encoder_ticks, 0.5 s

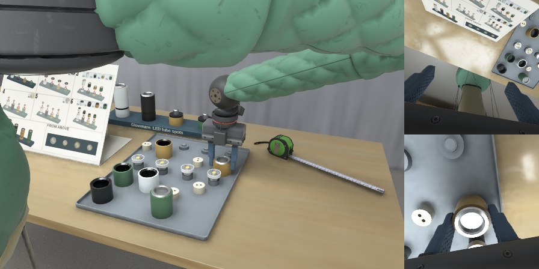R joints 84 58 -113 110 76 -65 66, 675 -328 34, 0 0 -100, -17 -99 0, 51. L joints 108 50 -89 122 -73 97 -107, 618 172 483, 0 0 -100, 0 -100 0, 110. Torso joints 814. Camera -150 -400 511, 89 14 -43, 16 -99 1
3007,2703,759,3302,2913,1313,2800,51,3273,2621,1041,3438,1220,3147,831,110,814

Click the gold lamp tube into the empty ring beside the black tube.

3015,2704,766,3307,2921,1302,2800,40,3273,2621,1040,3438,1220,3146,830,110,814
